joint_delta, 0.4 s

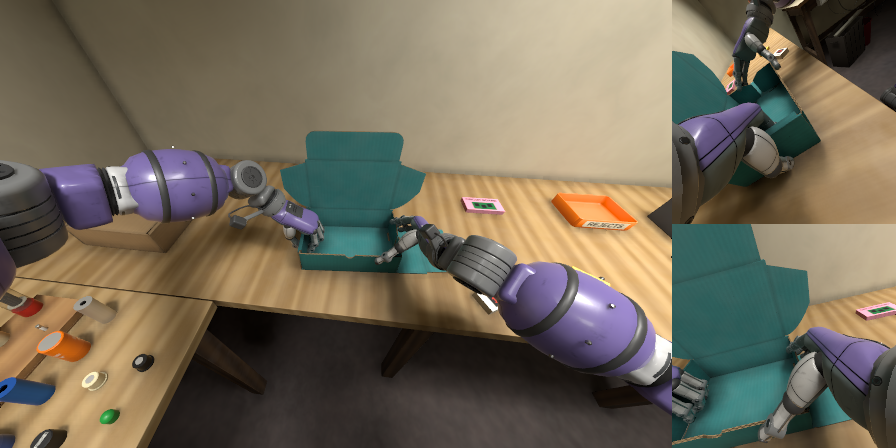R joints 47 53 -43 126 18 -55 105, 504 -122 66, 30 65 -70, 90 -43 -2, 96, tips 15 -19 120, 20 109 122, 2 118 121, -12 112 118. L joints 109 36 -107 81 125 -47 -67, 520 78 17, 1 0 -100, 3 100 0, 7, tips 16 -36 124, 21 -57 125, 4 -59 125, -12 -64 121. Torso joints 439. Base. Head 0 46. Camera 163 0 474, 69 0 -72, 0 -100 0

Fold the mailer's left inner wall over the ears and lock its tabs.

R502500498496511502498500t500503501i501514493m503472503r500500500 L494533499555447579493504t500501500i500497500m500498500r500501500 E500500
